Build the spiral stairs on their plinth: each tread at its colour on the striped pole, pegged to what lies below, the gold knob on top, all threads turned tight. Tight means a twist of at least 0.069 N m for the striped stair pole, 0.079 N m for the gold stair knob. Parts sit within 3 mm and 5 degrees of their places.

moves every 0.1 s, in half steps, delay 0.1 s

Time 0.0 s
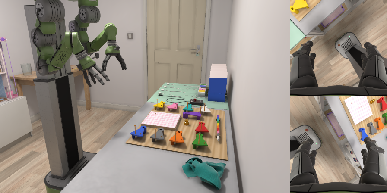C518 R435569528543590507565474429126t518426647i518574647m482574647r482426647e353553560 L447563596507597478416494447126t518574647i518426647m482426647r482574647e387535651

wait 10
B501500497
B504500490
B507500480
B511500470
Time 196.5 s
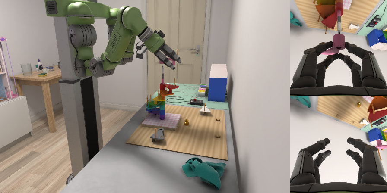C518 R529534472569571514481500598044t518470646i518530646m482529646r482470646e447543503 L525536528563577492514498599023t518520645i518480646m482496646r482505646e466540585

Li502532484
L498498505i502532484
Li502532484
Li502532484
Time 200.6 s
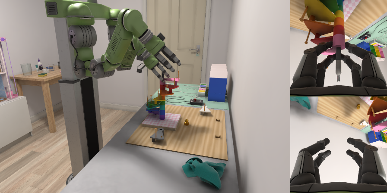C518 R529541473567573514480500598044t518470646i518530646m482529646r482470646e446548506 L526564529564576509487499599026t518521646i518479646m482494647r482506647e463553588

R488608530493494526500 Lt500502500i500499500m500499499r500501499
R482608531494490528500 Lt500502500i500498500m500498499r500502499
R475606530493482526500 L499496503t500509500i500492500m500489500r500511500
R469608531491474527500 L497496504t501512500i500488500m500480500r500521500
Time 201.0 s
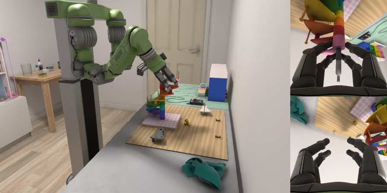C518 R526565479552584514474499597044t518470646i518530646m482529646r482470646e444557512 L526564529564576509487499599031t518523646i518477646m482492646r482508646e463553588

R467608528489464528500 L490490503t501508500i500491500m500480500r500520500
R470608524487456527500 L479478499t501502500i500497500m500486500
R477608521485454528500 L467464496500502500500t500498501i500501500r500506500
R484604521482456527500 L456448497500506500500t500497500i500503500
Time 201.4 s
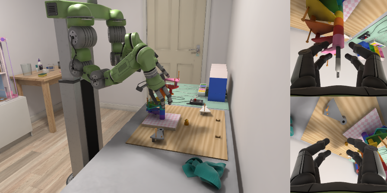C518 R518590485529594518448500585044t518470646i518530646m482529646r482470646e444564515 L523561529564576509487499599049t519533646i518468647m482472646r482529646e462550588

R493590521482462522500 L461436502499518498500t500498500i500502500
R499568521486472516500 L479428511499540498500t500499500
R504544516489484510500 L503426528499556498500
R503518510 L528426547498562496500
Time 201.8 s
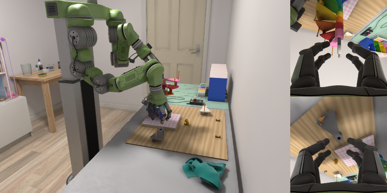C518 R517608488510599512428499570044t518470646i518530646m482529646r482470646e447570518 L517547529566575494509500600045t519530646i518470647m482471646r482530646e460549592

L549436563498558496500
R499498503 L566454574500548496500
R498498501500500500500 L575474583500538496500
L579490586499528498500
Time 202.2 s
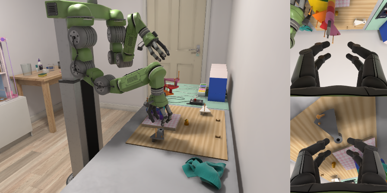C518 R517609489509599510427500569044t518470646i518530647m482529646r482470646e447570518 L528535542560573468547500588044t519530646i518470647m482470646r482530646e467551603

L579500588499520498500
L579506588499516498500
L579508588499514498500
L579506590499512498500
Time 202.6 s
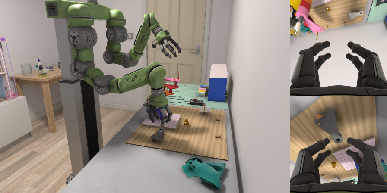C518 R517609489509599511427500569044t518470646i518530646m482529646r482470646e447570518 L546535560554573458561500579044t519530646i518470647m482470646r482530646e474552613

L575500588499512498500
L568496582498514496500
L559492573498516496500
L547488564499518498500
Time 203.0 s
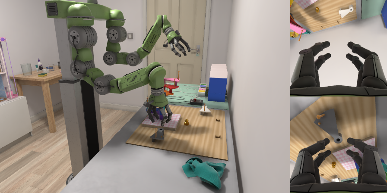C518 R517609489509599510427500569044t518470646i518530646m482529646r482470646e447570518 L562536578550571451569501572044t519530646i518470647m482470646r482530646e483549621

L532488547499514498500
L513492522
L500496504501502497500
hold
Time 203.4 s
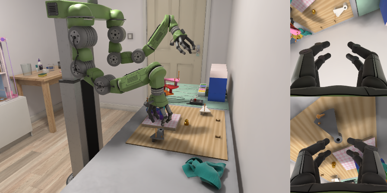C518 R517609489509599510427500569044t518470646i518530647m482529646r482470646e446570518 L568534586546571446575501566044t519530646i518470647m482470646r482530646e487546624

hold
R505522506
R513544512499500498500
R514550515
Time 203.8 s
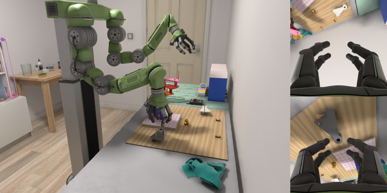C518 R518613490509599510427499569044t518470646i518530646m482529646r482470646e447572518 L568534586547571447576500566044t519530646i518470647m482470646r482530646e487546624

R512546516
R509538513
R505528511
R503514505
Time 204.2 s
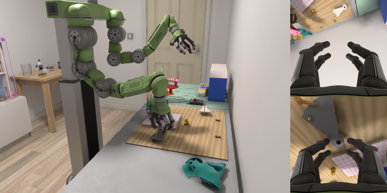C518 R521622493510599510427500569044t518470646i518530646m482529646r482470646e447576520 L568534586547571447575500566044t519530646i518470647m482470646r482530646e487546624

hold
hold
Rt500503500i500497500m500498500r500502500
Rt500505500i500495500m500496500r500505500
Rm500496500
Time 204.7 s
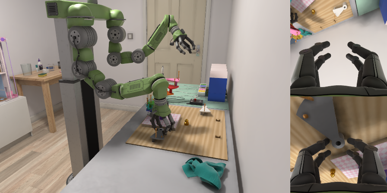C518 R521623493510599510427500569041t518471646i518529646m482529646r482470646e447576520 L568534586547571447575500566044t519530646i518470647m482470646r482530646e487546624

Rt500505500i500495500m500496500r500505500
Rt500505500i500495500m500496500r500505500
Rt500505500i500495500m500496500
Rt500505500i500495500m500496500r500504500
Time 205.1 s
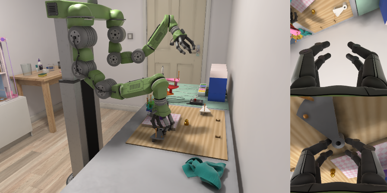C518 R521623493510599510427500569029t518478647i518523646m482524646r482477646e447576520 L568534586547571447575500566044t519530646i518470647m482470646r482530646e487546624

Rt500500501i500500501m500496500r500504500
Rt500499500i500501500m500496500r500504500
Ri500500499m500496500r500504500
Rm500496500r500504500
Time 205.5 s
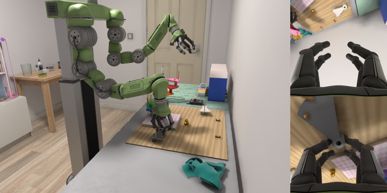C518 R521623493510599510427500569029t518478647i518523647m482519646r482481646e447576520 L568534586547571447575500566044t519530646i518470647m482470646r482530646e487546624

Rm500496500r500504500
Rm500496500r500504500
Rm500496500r500504500
Rm500496500r500504500
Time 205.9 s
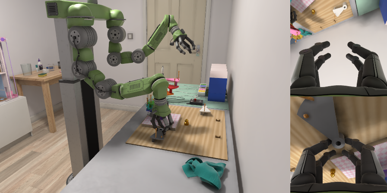C518 R521623493510599510427500569029t518478647i518522646m482515646r482486646e447576520 L568534586547571447575500566044t519530646i518470647m482470646r482530646e487546624

Rm500496500r500505500
Rm500496500r500505500
Rm500496500r500505500
Rm500496500r500505500
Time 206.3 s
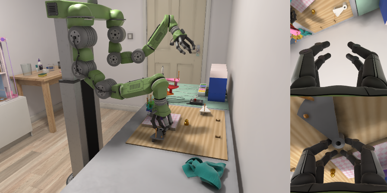C518 R521623493510599510427500569029t518478647i518523646m482510646r482491647e447576520 L568534586547571447575500566044t519530646i518470647m482470646r482530646e487546624

Rm500496500r500505500
Rm500495500
Rt500510497i500488496m500488494r500512494
Rt500519493i500475490m500476486r500524486
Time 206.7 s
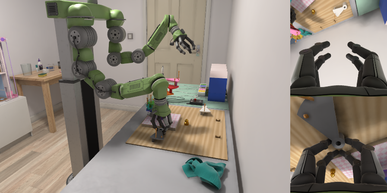C518 R521623493510599510427500569027t518479647i518521646m482507647r482494647e447576520 L568534586547571447575500566044t519530646i518470647m482470646r482530646e487546624

Rt500525489i500466484m500469479r500532478
hold
hold
R498482501
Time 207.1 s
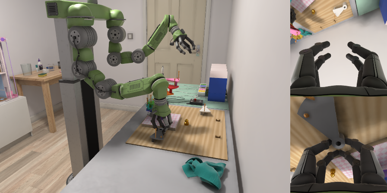C518 R521623493510599510427500569023t518481646i518520645m482505645r482496646e447576520 L568534586547571447575500566044t519530646i518470647m482470646r482530646e487546624

R498466501500496500500
R496462500500480500500
R490468498500462500500
R481478494500450500500
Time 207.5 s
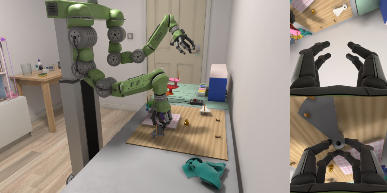C518 R520616493509599511418501557023t518481646i518520645m482505645r482496646e448573519 L568534586547571447575500566044t519530646i518470647m482470646r482530646e487546624

R467490492499442498500
R441498494501440497500
R416502497502440499500
R406500495500442500500
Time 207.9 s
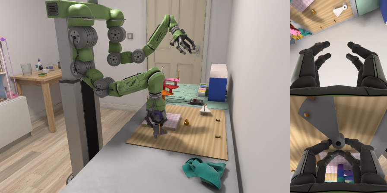C518 R509616491504599514401502516023t518481646i518520645m482505645r482496646e441574520 L568534586546571447576500566044t519530646i518470647m482470646r482530646e487546624

R411500493500444500500
R434514493500458500500e464500513 L498500501
R459528494500474500500e476506510
R482534495501488502500
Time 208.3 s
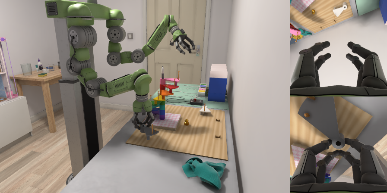C518 R494618490501599515401503485023t518481646i518520645m482505645r482496646e433576523 L568534586547571447575500566044t519530646i518470647m482470646r482530646e487546624

R495534498
R498520501
hold
hold
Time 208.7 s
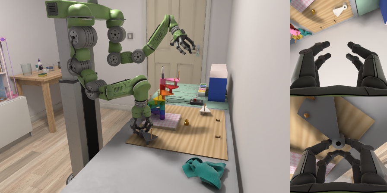C518 R494623490499599515401502483023t518481646i518520645m482505645r482496646e432578523 L568534586547571447576500566044t519530646i518470647m482470646r482530646e487546624

hold
hold
R501500502
hold
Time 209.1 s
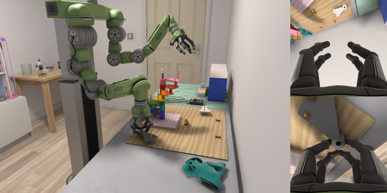C518 R494623490500599515401502483023t518481646i518520645m482505645r482496646e432578523 L568534586547571447575500566044t519530646i518470647m482470646r482530646e487546624

hold
hold
Rt500518493i500475490m500476487r500524486 L484500468500496500500e501510484
R498498501t500506498i500491497m500491496r500509496 L469502433500494500500
R498498501t500499500i500501500m500501500r500499500 L442506419500492500500
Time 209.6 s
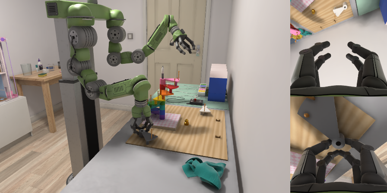C518 R494623490500599515401502483024t518481646i518520646m482506646r482496646e432579523 L566534581547571447574500567044t519530646i518470647m482470646r482530646e486549621

Rt500499500i500501500r500499500 L420508419500492500500
R496498500t500498500i500501500m500501500r500499500 L404512425
Rt500498500i500501500m500502500r500498500 L400514429501498502500
R498496501t500495500i500505500m500507500r500493500 L400518429
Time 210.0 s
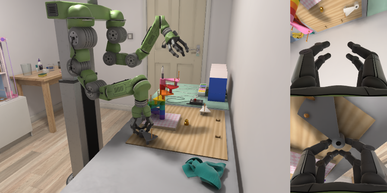C518 R493623490500599515401502483029t518478646i518523646m482508646r482493647e432578523 L549537564550571450571499571044t519530646i518470647m482470646r482530646e473554615

R500494500t500489500i500512500m500518500r500482500 L401520431
R501482497m500520500r500479500 L401524431
R500464496t500495500i500506500 L401526431500504500500
R499444494502504499500t500501500i500500501 L403530430500506500500
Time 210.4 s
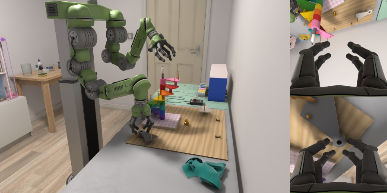C518 R494620489500599515401502483049t518468647i518533646m482524646r482476647e433576523 L527541549550571451571499571044t519530646i518470647m482470646r482530646e463559613

R500436491506512499500t500503500i500497500 L404534429499506503500
R504446491516530501500i500497500 L407540430499508503500
R510462493524548499500r500499500 L411546428501510502500
R517462494527558496500 L417554427500510500500
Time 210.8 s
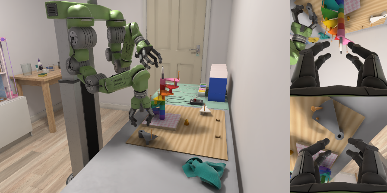C518 R495608488503597523400503500045t518470647i518531646m482529646r482471647e435565519 L507549533548571448574500568044t519530646i518470647m482470646r482530646e456564611

R521454492524560495500e497454486 L424564428498512501500
R524436490521560494500e496460488 L435574432498516501500
R527422487520560490500e498476487 L447582435500518500500
R526412480524558486500 L464596437501520502500
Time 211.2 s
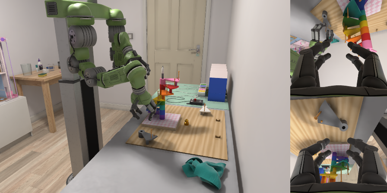C518 R500597485521591535410503544044t518470647i518530646m482529646r482470647e434557517 L491564517543571444580499560044t519530646i518470647m482470646r482530646e453570610

R525408474529552481500 L479600439499522503500
R524420477530544476500e496480488 L492606444498524501500e507564487
R523436484530536474500 L502610450498524501500
R519456493522526480500 L513604454498524501500
